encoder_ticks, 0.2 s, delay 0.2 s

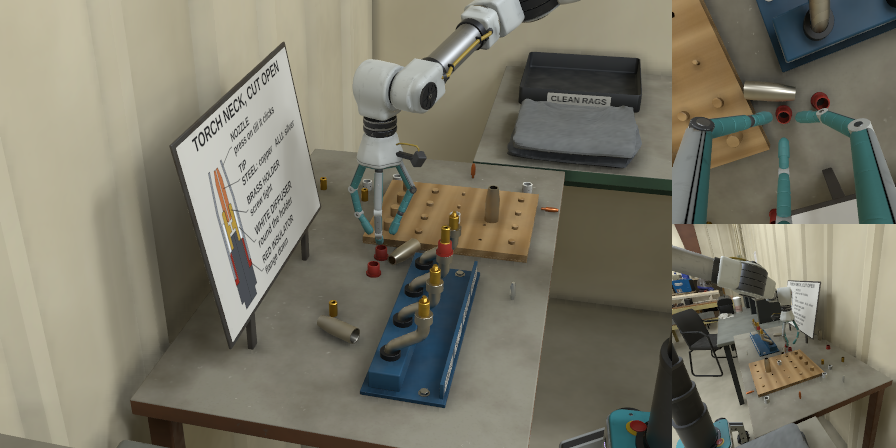R joints 69 11 -95 72 72 -75 29, 619 12 55, 0 0 -100, 82 57 0, 35, tips 0 -24 199, 20 12 200, -21 12 200. Torso joints 502. Base. Camera 394 1449 869, 18 -86 -48, -98 -20 -2
2829,2179,967,2863,2871,1192,2374,35,0,-24,199,20,12,200,-21,12,200,502,0,0,2048

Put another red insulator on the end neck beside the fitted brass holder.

2826,2178,965,2857,2869,1198,2361,35,0,-23,199,20,11,200,-20,12,200,502,0,0,2048
